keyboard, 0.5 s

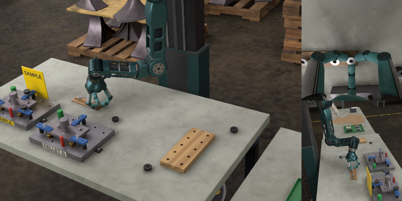R -323 1073 1744, 0 100 0, 37 0 -93, 19, tips 0 -19 136, 15 9 137, -15 9 137. Base. Camera 1080, -4 52 85, 100 8 0

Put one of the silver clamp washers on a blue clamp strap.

> a19 r42 s23 x16 thumb 0 2 -1 index -1 -1 -1 middle 2 -1 -1
